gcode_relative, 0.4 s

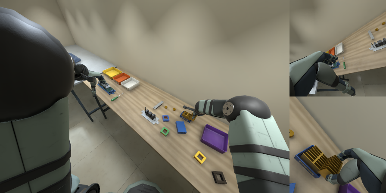R 639 -260 74, 0 1 -100, 86 -51 -1, 45, tips 12 10 105, 20 68 105, 5 68 105, -9 36 48. L 461 321 379, 0 0 -100, -100 0 0, 81, tips 13 10 103, 18 -89 104, 3 -89 105, -11 -90 102. Base. Camera 136 17 684, 71 15 -69, 21 -98 0

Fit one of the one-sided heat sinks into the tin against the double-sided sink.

T1 G91 G1 X10.6 Y16.3 Z-5.3 A0.0 B0.0 C0.0 S30.6
T2 G91 G1 X0.1 Y0.4 Z-0.1
